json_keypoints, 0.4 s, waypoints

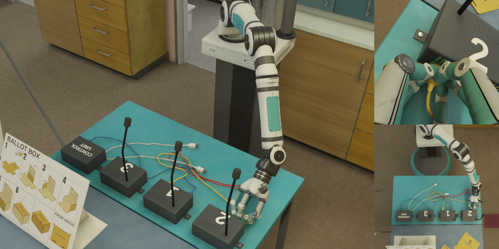R 736 402 815, 82 -5 -57, -29 -90 -34, 7, tips 0 -9 141, 4 -1 137, 8 8 141, -1 14 142, -11 -10 143. Base. Camera 1688 802 2053, -65 -42 -63, -54 84 -1
{"arm": {"points": [637.7, 407.4, 883.9, 740.0, 413.8, 819.9, 732.1, 389.4, 810.8], "thumb": [0.0, -9.5, 140.7], "index": [3.8, -0.8, 136.9], "middle": [7.8, 8.1, 141.3], "ring": [-0.6, 14.2, 142.5], "little": [-10.7, -10.1, 143.1]}, "base": [0.0, 0.0, 0.000]}

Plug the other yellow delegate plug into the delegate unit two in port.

{"arm": {"points": [634.5, 406.5, 881.6, 737.2, 409.5, 818.8, 731.6, 391.6, 811.9], "thumb": [0.0, -9.0, 138.2], "index": [3.8, -1.3, 135.0], "middle": [1.4, 1.1, 133.3], "ring": [2.0, 1.2, 132.0], "little": [0.4, 0.9, 132.7]}}
